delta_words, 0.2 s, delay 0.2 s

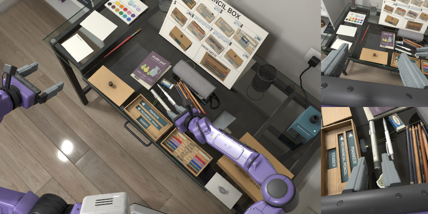R 63 1246 491, -47 65 60, 79 0 62, 29. L -341 907 468, 48 52 71, 80 7 -59, 94. Base. Camera 2058, 1 93 38, 100 -1 0

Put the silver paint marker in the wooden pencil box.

R left 11 down 23 away 17 tipaway 0 B500500500
